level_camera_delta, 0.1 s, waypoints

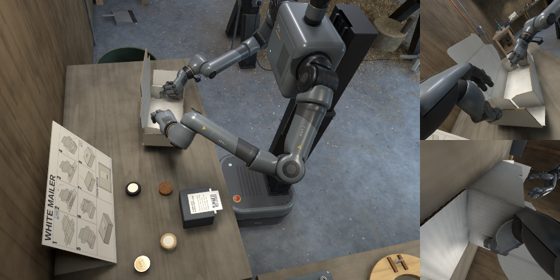R -120 1054 1085, -91 42 -1, 0 -1 -100, 0, tips 15 36 123, 24 49 124, 6 45 64, -14 43 56. L -75 947 783, -17 93 32, 45 36 -82, 51, tips 17 -14 124, 27 -81 125, 6 -82 125, -16 -83 121. Base. Camera 1105, 8 79 61, 99 -10 0

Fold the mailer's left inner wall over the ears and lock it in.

R498517503501500503500t505525490i498477487m500500500r500500500 L489520454502501500503t500502500i500500500m500499500r500500500 B500500500
